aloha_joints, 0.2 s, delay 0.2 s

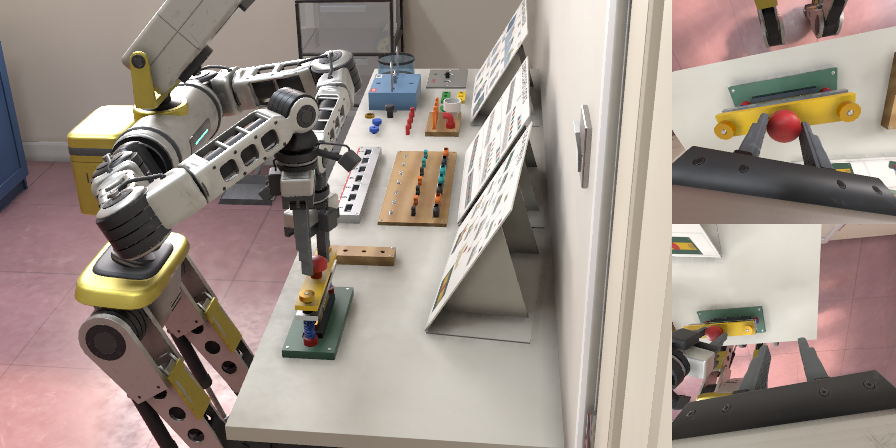R joints 116 65 -89 111 -70 108 39, 369 -290 290, 0 0 -100, 17 -98 0, 39. L joints 102 -3 -101 93 -79 78 72, 340 -100 135, 1 -1 -100, 37 93 -1, 43. Torso joints 384. Base. Camera 709 -1606 986, -19 87 -45, 98 19 -5
[1.787, -0.058, -1.756, 1.629, -1.370, 1.355, 1.264, 0.39, 2.030, 1.137, -1.562, 1.944, -1.226, 1.891, 0.688, 0.36, 0.384, 0.000, 0.000, 0.000]

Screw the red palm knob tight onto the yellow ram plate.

[1.735, -0.056, -1.709, 1.619, -1.417, 1.419, 0.292, 0.30, 2.030, 1.137, -1.562, 1.943, -1.227, 1.891, 0.688, 0.36, 0.384, 0.000, 0.000, 0.000]
